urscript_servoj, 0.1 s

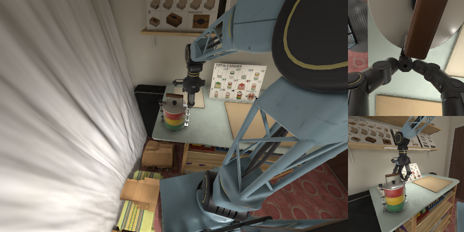R joints 24 0 24 119 0 62 11, 527 0 225, -1 0 -100, 98 -18 -1, 20, tips 0 -23 176, 30 117 163, 0 20 177, -30 119 162. Torso joints 472. Base. Camera 18 189 697, 66 -12 -74, -18 -98 0
servoj([0.4105, 0.0020, 0.4122, 2.0715, -0.0028, 1.0736, 0.1860])
rq_move(222)
set_thumb([0.000, -0.023, 0.176])
set_index([0.030, 0.117, 0.163])
set_middle([0.000, 0.020, 0.177])
set_ring([-0.030, 0.119, 0.162])
set_torso([0.472])
set_base([0.000, 0.000, 0.0000])

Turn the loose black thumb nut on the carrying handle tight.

servoj([0.4047, -0.0003, 0.4058, 2.0721, -0.0019, 1.0709, 0.5426])
rq_move(247)
set_thumb([0.000, -0.016, 0.173])
set_index([0.030, 0.109, 0.169])
set_middle([0.000, 0.010, 0.174])
set_ring([-0.030, 0.111, 0.168])
set_base([0.000, 0.000, 0.0004])
